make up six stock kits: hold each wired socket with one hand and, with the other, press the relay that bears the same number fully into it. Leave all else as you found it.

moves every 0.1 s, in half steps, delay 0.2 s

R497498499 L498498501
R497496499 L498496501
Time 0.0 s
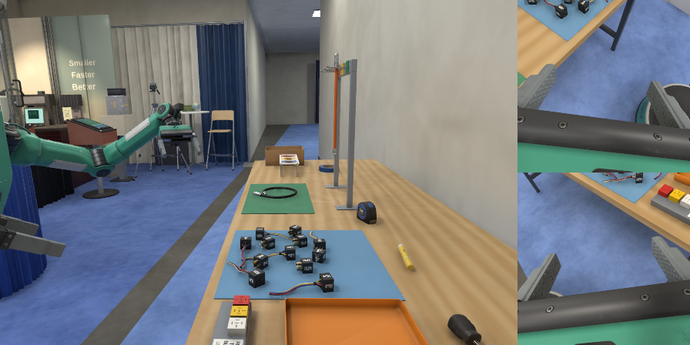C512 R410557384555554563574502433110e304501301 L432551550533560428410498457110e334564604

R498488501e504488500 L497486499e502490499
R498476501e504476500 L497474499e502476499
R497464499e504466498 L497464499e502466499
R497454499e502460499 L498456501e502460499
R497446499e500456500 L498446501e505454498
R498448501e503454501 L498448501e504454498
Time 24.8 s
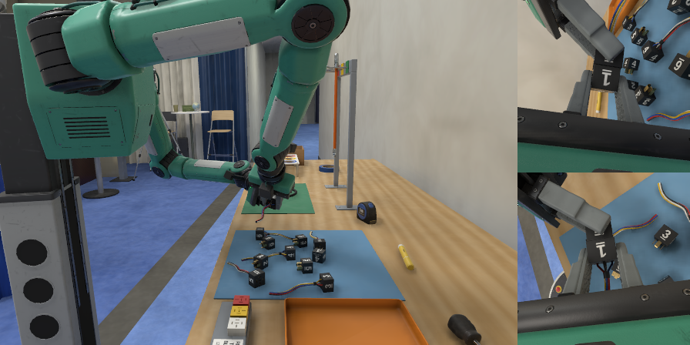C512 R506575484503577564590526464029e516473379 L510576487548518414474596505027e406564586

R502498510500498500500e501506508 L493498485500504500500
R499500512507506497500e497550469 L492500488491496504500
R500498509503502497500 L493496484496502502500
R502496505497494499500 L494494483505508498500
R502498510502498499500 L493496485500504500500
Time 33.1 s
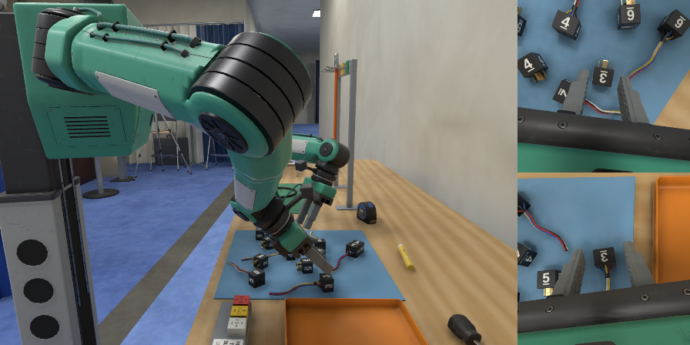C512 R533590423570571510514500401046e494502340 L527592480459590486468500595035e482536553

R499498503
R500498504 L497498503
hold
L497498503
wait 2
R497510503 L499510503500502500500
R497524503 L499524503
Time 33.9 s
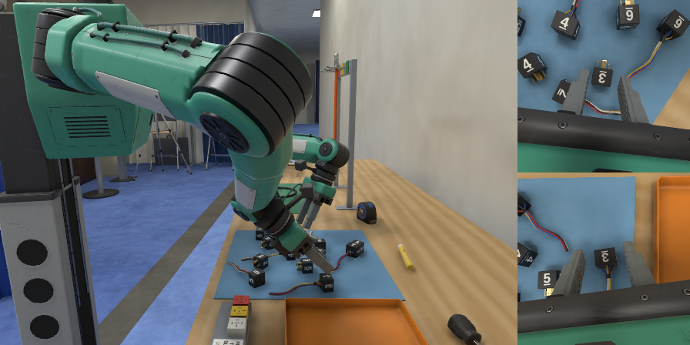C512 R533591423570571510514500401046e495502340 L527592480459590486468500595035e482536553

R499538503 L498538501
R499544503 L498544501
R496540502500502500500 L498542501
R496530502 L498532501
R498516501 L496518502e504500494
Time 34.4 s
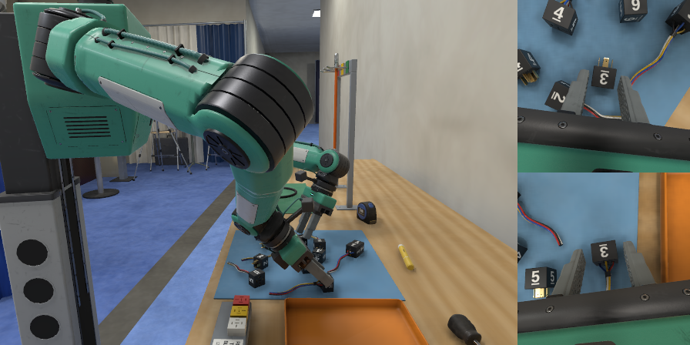C512 R533601424570571509513500401046e495508343 L527603480458590486469500595035e481539551

R498508501e505502506 L498508501
Re506496504
hold
hold
R498496501500500500460 L497498503500500500465
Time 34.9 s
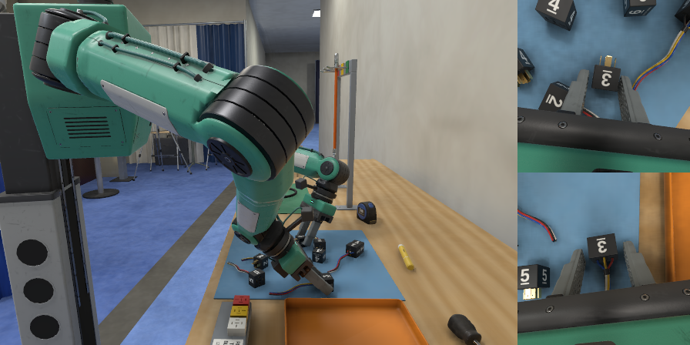C512 R533603424570571509513500401046e496509345 L527605480458590486469500595035e481540550

R498498501500500500460
R498498501500500500461
hold
R498496501 L498496501
R498488501 L498486501
R499474503 L498474501
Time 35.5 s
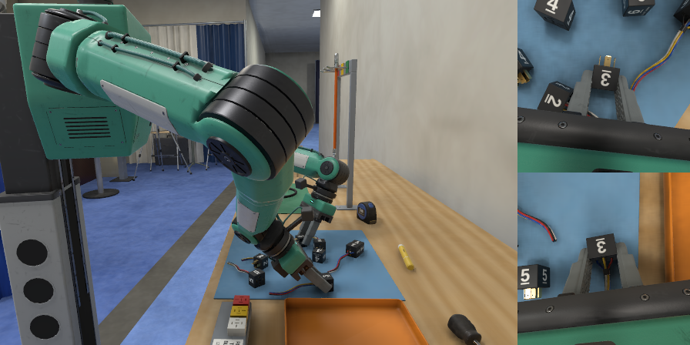C512 R533603424570571509513500401029e496509344 L527604480458590487469500595027e481540550

R499452503 L497452499
R497434503499498498500 L500434496500496500500
R489424509499492498500 L508430483500484500500
R478422519500486500500 L513438466500472500500
R465442535500476500500 L512452449498464501500
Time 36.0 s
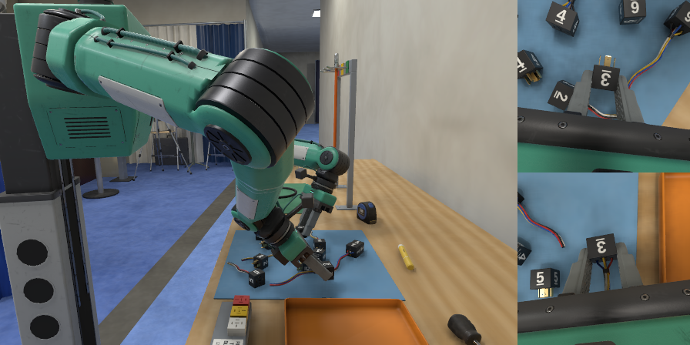C512 R532590424570571511515500401029e495502340 L528592479459590485464500593027e483536552

R452464550500468500500e494496492 L506462440498464501500
R445482564500464500500e502512504 L493476442500470500500
R444490571500464500500e513514518 L483484448500480500500
R449498576500464500500e525508531 L478492466500488500500
R457502574500464500500e528502533 L483494481
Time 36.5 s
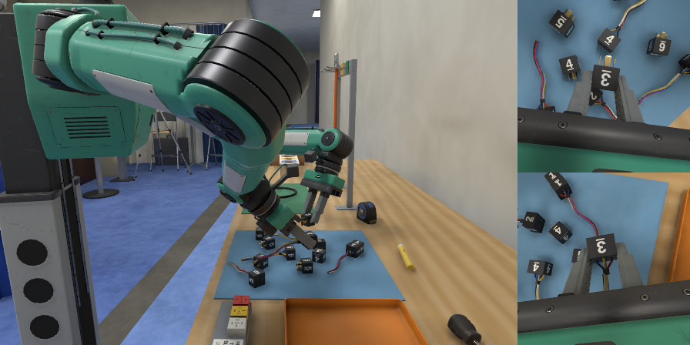C512 R522581436565571527539500408029e495501340 L529584465464590475441499581027e484537547

R474504569500470500500e531500539 L488498492
R490504557501478502500e527496536
R503502540
R506500524
R505498511 L498498501
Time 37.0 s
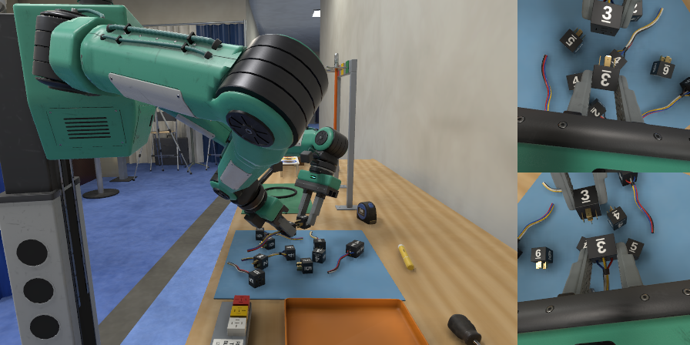C512 R515582453556571543561500421029e502501350 L526583462465590473438500579027e483538547

hold
hold
hold
L493498499499500498500
L488500497499498498500
R496498502 L487500495
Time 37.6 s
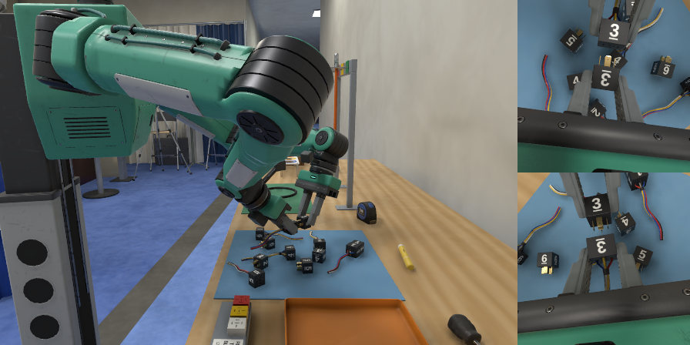C512 R516582455556571543561500421029e502501351 L526583461466590473439500579027e483538547

L488500497499498498500
L490500498
L493500499
L495498498
R499498503 L494498496
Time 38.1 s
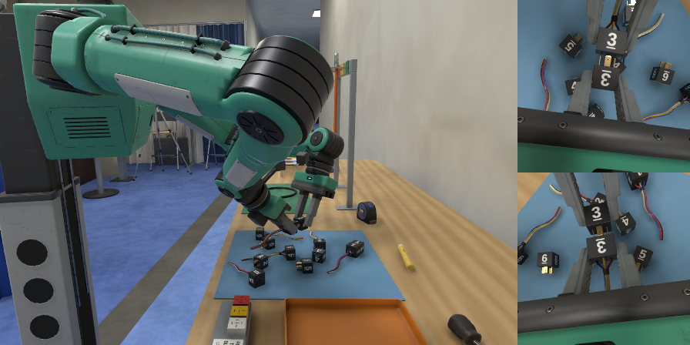C512 R516582455556571543561500421029e502501351 L523584460467590472437501578027e482540547

R502498504501498497500 L492498497498500501500
L491496495
R504498505
L491496495499502503500
L491498495
